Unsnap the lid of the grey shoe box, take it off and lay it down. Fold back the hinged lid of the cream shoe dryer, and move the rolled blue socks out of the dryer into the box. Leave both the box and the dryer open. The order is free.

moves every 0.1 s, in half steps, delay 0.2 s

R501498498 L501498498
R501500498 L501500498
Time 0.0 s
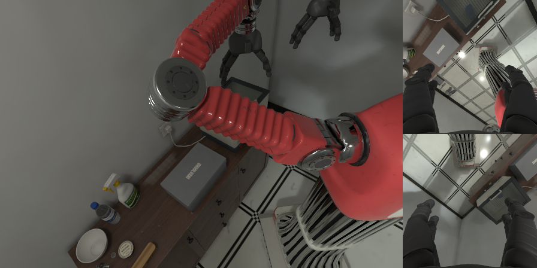C551 R587616442500600500400500491126t518426647i518574647m482574647r482426647e662571414 L518613399500600500600500509126t518574647i518426647m482426647r482574647e478565329

R501506498e500522507 L501506498e501506498
R500512497e498540513 L500512497e501514498
R500522497e499554516 L498520499e502522497
R500526500e498556513 L500528500e501528498
R501536498e496562512 L501536498e503536500
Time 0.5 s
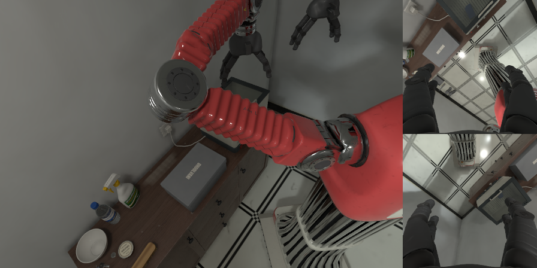C551 R587618442500600500400500491126t518426647i518574647m482574647r482426647e662575415 L519614399500600500600500509126t518574647i518426647m482426647r482574647e478566329

R501542498e498566510 L501542498e501540498
R500550497e498570513 L500548497e501544498
R500554497e498570513 L500552497e498546499
R498546499e499562509 L501546498e498544499
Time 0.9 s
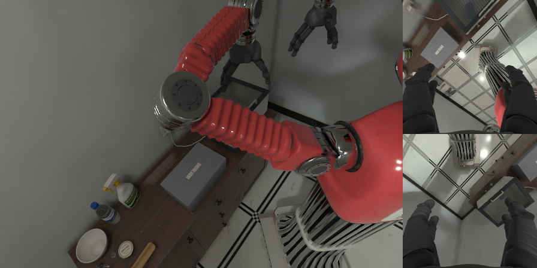C551 R587625442500600500400500491126t518426647i518574647m482574647r482426647e662587418 L518622399500600500600500509126t518574647i518426647m482426647r482574647e478573329

R500542500e498558506 L501542498e500544500
R501540498e498558506 L501542498e500544500
R501538498e497556505 L500540497e500544500
R500540497e497556505 L498540499e500544500
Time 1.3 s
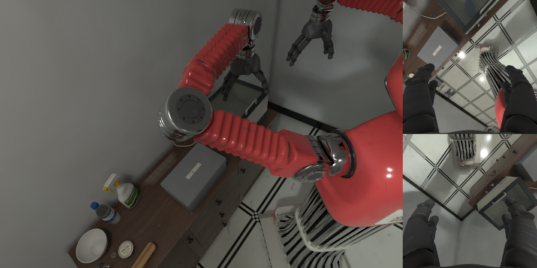C551 R587636442500600500400500491126t518426647i518574647m482574647r482426647e662601420 L518632399500600500600500509126t518574647i518426647m482426647r482574647e478582328

R500542497e498556506 L500540500e500544500
R500546497e498558506 L501544498e499546502
R500542500e497554505 L501542498e500544500
R501544498e498556506 L501544498e499546502
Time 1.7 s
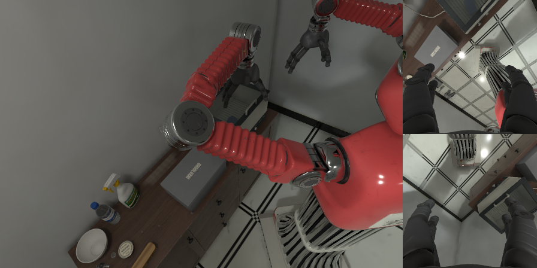C551 R587645442500600500400500491126t518426647i518574647m482574647r482426647e661612421 L518641399500600500600500509126t518574647i518426647m482426647r482574647e478591328

R501540498e498554506 L501540498e499544502
R501540498e498552506 L501538498e499544502
R500538497e497550505 L500538497e500544500
R500542497e495554507 L500542497e499546502
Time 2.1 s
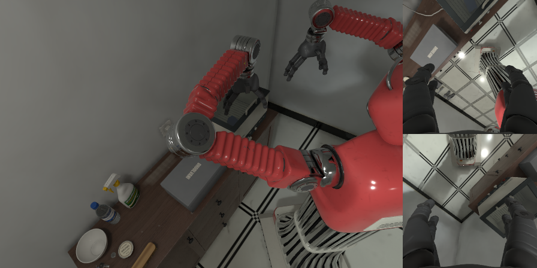C551 R587654442500600500400500491126t518426647i518574647m482574647r482426647e661624422 L518651399500600500600500509126t518574647i518426647m482426647r482574647e478600329

R498542499e497554508 L498542499e499546502
R500542500e498554506 L500542500e499544502
R500538500e498550506 L500538500e499544502
R501542498e497552508 L501542498e498546503
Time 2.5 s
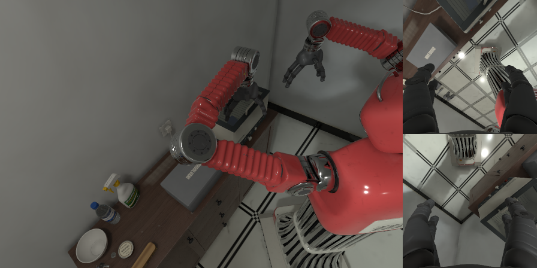C551 R587663442500600500400500491126t518426647i518574647m482574647r482426647e660634423 L518660399500600500600500509126t518574647i518426647m482426647r482574647e478610329

R501540498e497552508 L501540498e498546503
R501540498e497554508 L500542497e499546502
R501542498e497556508 L501542498e499548502
R501542498e497554508 L501542498e498548503
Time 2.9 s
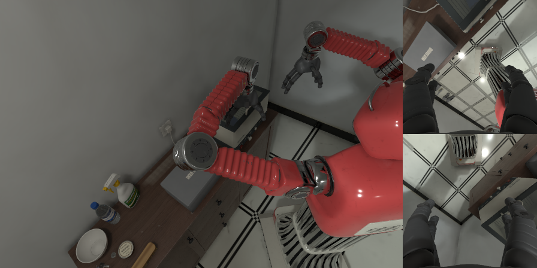C551 R587672442500600500400500491126t518426647i518574647m482574647r482426647e660645425 L518668400500600500600500509126t518574647i518426647m482426647r482574647e477619329

R500542497e497552508 L500540497e498548503
R498542499e497552508 L500542497e498548503
R501544498e499552509 L500546497e497550505
R500538500e500544507 L500540500e498546503
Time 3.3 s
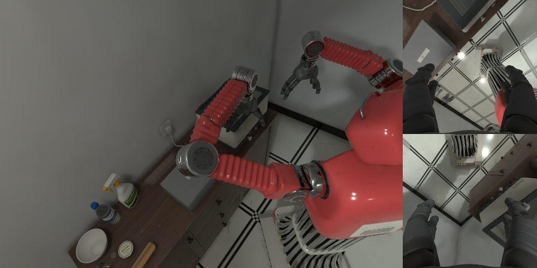C551 R587681442500600500400500491126t518426647i518574647m482574647r482426647e659656426 L518677400500600500600500509126t518574647i518426647m482426647r482574647e477628329

R501540498e501542508 L501538498e498546503
R500538497e501542508 L501538498e498546503
R501538498e501544508 L500540497e497548505
R501536498e501542508 L500538497e498546503
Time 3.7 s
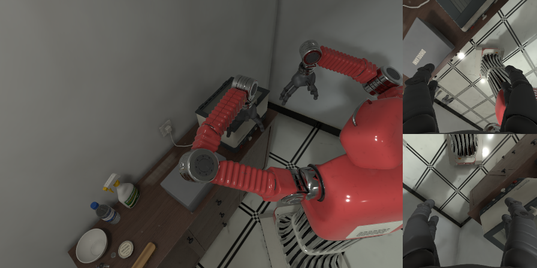C551 R587690442500600500400500491126t518426647i518574647m482574647r482426647e659666428 L518687400500600500600500509126t518574647i518426647m482426647r482574647e476638330

R501536498e501540508 L501534498e498546503
R500528497e498536506 L501528498e500544503
R500518497e499524504 L500518497e499534502
R501510496e500516503 L500510497e499520502
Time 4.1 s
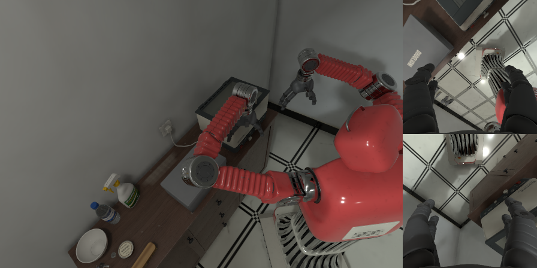C551 R587698442500600500400500491126t518426647i518574647m482574647r482426647e660674430 L518695399500600500600500509126t518574647i518426647m482426647r482574647e476648331

Le500504500
hold
hold
hold
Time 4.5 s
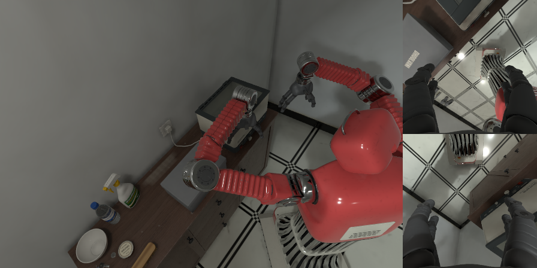C551 R587701442500600500400500491126t518426647i518574647m482574647r482426647e660678430 L518698399500600500600500509126t518574647i518426647m482426647r482574647e476652331

R481510489494506501500e491488496 L469500488498496499500t500496500i500504500m500504500r500496500
R457524477491512503500e484478491 L434498479497490498500t500493500i500507500m500507500r500493500
R434536466484518506500e474476489 L399498466500484493500t500490500i500510500m500510500r500490500
R425542460481522506500e465490490 L387498460502482490500t500490500i500510500m500510500r500490500
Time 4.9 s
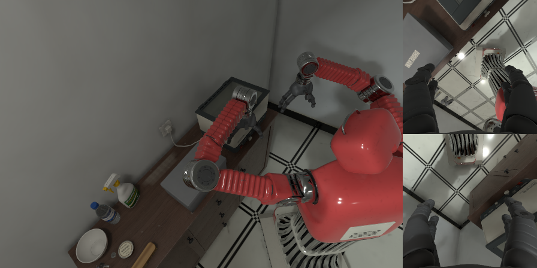C551 R586702441500600499400499492126t518426647i518574647m482574647r482426647e659677430 L517698399500600499599500510126t518573647i518427647m482427647r482573647e475654330

R439538465482520505500e465508495 L409500463502484490500t500491500i500511500m500511500r500489500
R455526474487514505500e474514499 L441502476502490494500t500493500i500511500m500511500r500489500e479572488
R468520480489512505500 L462500481502492497500t500495500i500511500m500511500r500489500e496530475
R470518477489512505500 L464498478502492497500t500495500i500511500m500511500r500489500e502512465
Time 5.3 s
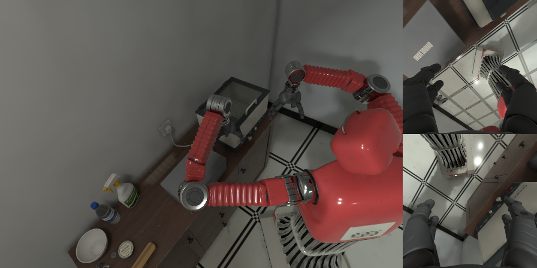C551 R572710434496599487400496506126t518426647i518574647m482574647r482426647e652674428 L497698392508600501597492521105t518561647i518439647m482439647r482561647e465677325

R466520476491510503500 L458502476502492494500t500494500i500511500m500511500r500489500e505508457
R461524475488512504500 L454506475503492492500t500493500i500511500m500511500r500489500e515490440
R461528473487514505500 L450506470507490490500t500492500i500505500m500505500r500495500e526476421
R457528467485516507500 L446508465508488489500t500491500i500505500m500505500r500495500e536466410
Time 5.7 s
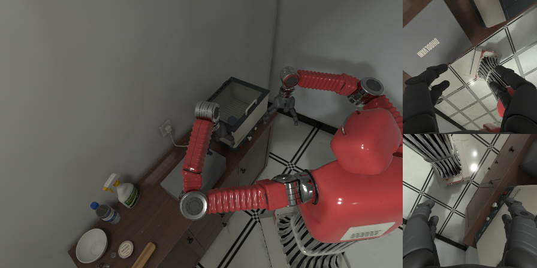C551 R565714430492598481401494514126t518426647i518574647m482574647r482426647e648678428 L489698388511599503596488527085t518554647i518453647m482453647r482547647e464682319

R450534460483520507500 L433514453509484484500t500491500i500504500m500504500r500496500e549458402
R442546454479524510500 L410524440512478479500t500500499i500502500m500502500r500498500e558464396
R436554448476528513500 L398532426517474475500t500482497i500531493m500531493r500469493e551494406
R437558444474530516500 L396542418519472472500t500498500i500501500m500501500r500499500
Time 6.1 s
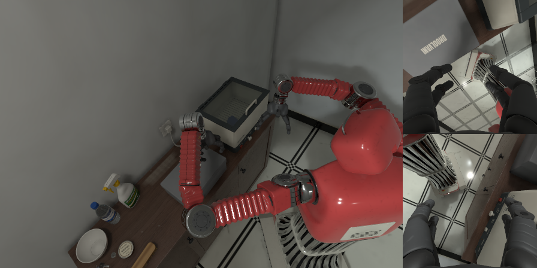C551 R556721423485595471404493526126t518426647i518574647m482574647r482426647e643683428 L477701382520598509592478534068t518543647i518460647m482460647r482540647e471676301

R438562445473532518500 L402550417519474469500t500493500i500506499m500506499r500494499
R440568446472532519500e504588505 L402558417519474469500t500505501i500486502m500486502r500514502
R439570448475534522500e506594502 L406566418520474468500
R439572450476534524500e511594498 L414574418520474468500
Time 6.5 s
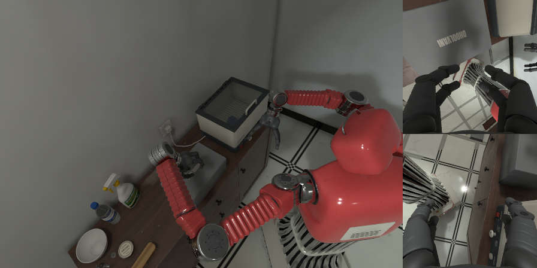C551 R542733412469586460412490547126t518426647i518574647m482574647r482426647e641696429 L457709367536589527577456545050t518536646i518470646m482470646r482530646e480678285

R439574455478534528500 L420584420524476466500t500501500
R438576459480534532500 L426592424528478463500
R441570466483532532500 L440594436531484463500
R443564473487528530500 L456592447532488464500
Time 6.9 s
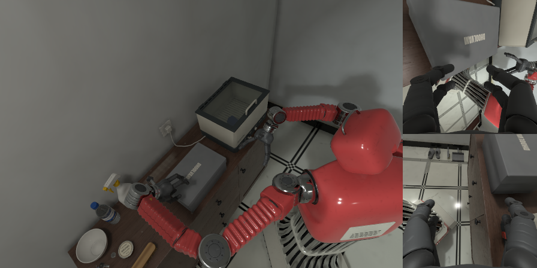C551 R529747402446572456428487568126t518426647i518574647m482574647r482426647e642714429 L439723351549573548555432548059t518538646i518463646m482463646r482537646e480689280

R446558479489524529500 L467586457533490467500
R453548484493520527500 L479574471528492473500
R461542490496518524500e494550477 L489558480522496479500e476548549
R476526493497512515500 L497534491514498488500e484520533
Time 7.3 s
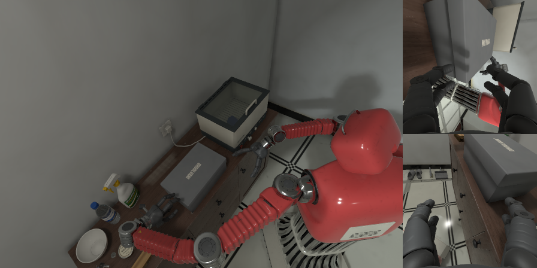C551 R516760396424554463447482583126t518426647i518574647m482574647r482426647e643732424 L430741340559545567530410533060t518538646i518462646m482462646r482538646e475705286

R490508498
L501500498
hold
hold
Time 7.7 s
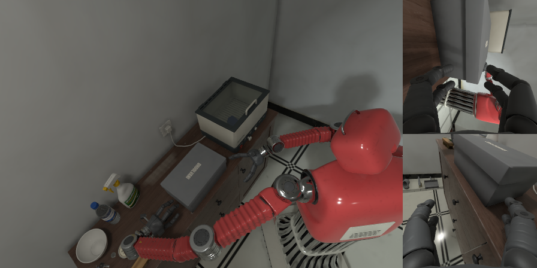C551 R510766395416544468456479587126t518426647i518574647m482574647r482426647e642739421 L428749338561530573520405523060t518538646i518462646m482462646r482538646e472711293

hold
L501496498
R501496498 L501496498
L501496498
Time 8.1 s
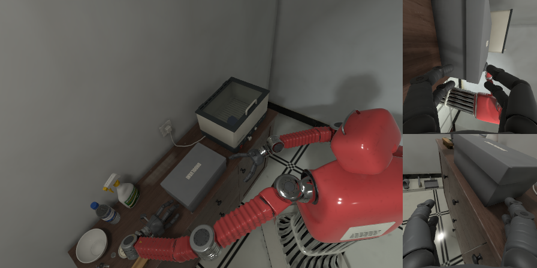C551 R510766395416544468456479587126t518426647i518574647m482574647r482426647e642738421 L428749338561531573520405524060t518538646i518462646m482462646r482538646e472711293

hold
hold
hold
R484502501 L518500513
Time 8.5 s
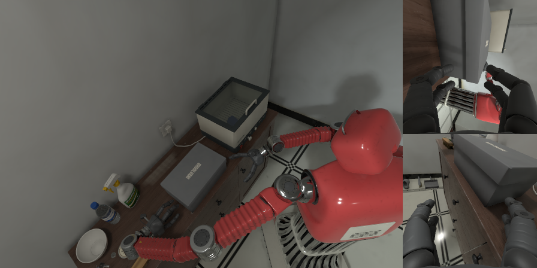C551 R511766395416544468456479587126t518426647i518574647m482574647r482426647e642738421 L428749338561531573520405524060t518538646i518462646m482462646r482538646e472711292

R469506503 L535500527
R458506500 L540498533
R461502500 L530496533
R471500497 L522498528
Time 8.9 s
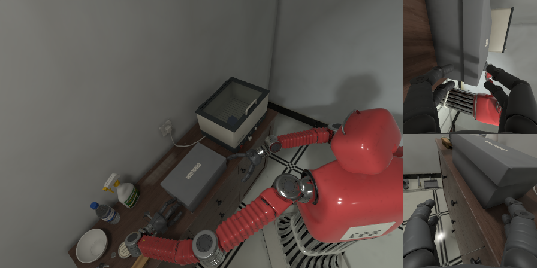C551 R507767395416544468456479587126t518426647i518574647m482574647r482426647e639739419 L433749341561531573520405524060t518538646i518462646m482462646r482538646e474710288

R480500493 L515498520
R488498489 L512498514
R490498490 L508498510
R493498493 L504496508496500492500
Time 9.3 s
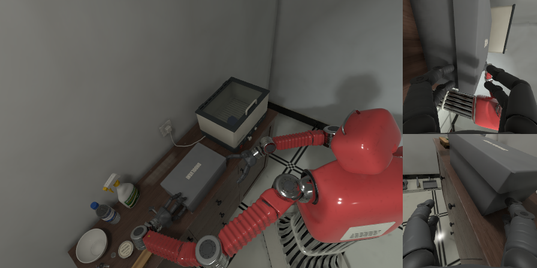C551 R501767394416544468456479587126t518426647i518574647m482574647r482426647e633739416 L437749347561531573520405524060t518538646i518462646m482462646r482538646e477709283

R496498492 L500496510489500485500
R496496492 L498496510483500479500
R495496489i500496502 L496496512482502477500
L495496511482502477500
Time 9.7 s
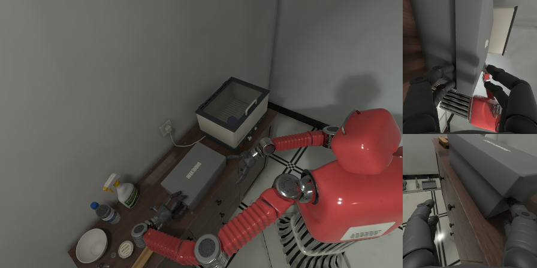C551 R500768394416544469457479588126t518426647i518578645m482574647r482426647e631739416 L437749348563531571514405529060t518538646i518462646m482462646r482538646e477708284

Ri500493503 L495496511483502476500i500499501
Ri500491504 L496496509481500475500
Ri500490504 L496498509483500476500
Ri500489504 L500498507489500485500m500503500
